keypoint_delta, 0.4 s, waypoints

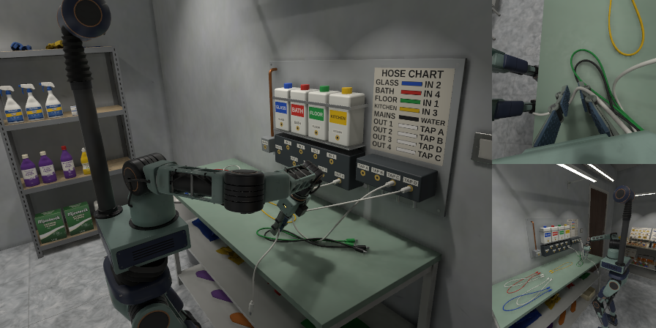R 77 622 1100, -35 86 37, 72 0 70, 23. Base. Camera 700, -2 32 95, 100 6 0

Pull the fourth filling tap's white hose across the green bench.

R496501502505500502498500496 B500500500
